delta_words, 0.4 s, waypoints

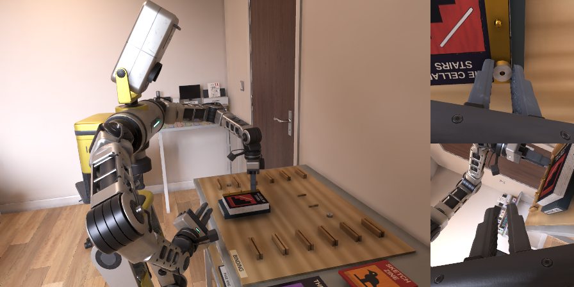R -52 457 874, 37 -19 91, 57 82 -6, 13. L 124 516 1160, 0 100 0, 9 0 100, 21. Base. Camera 604, -1 27 96, 100 5 0

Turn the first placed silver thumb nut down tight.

R right 0 L cw 51 close 5 B500500500
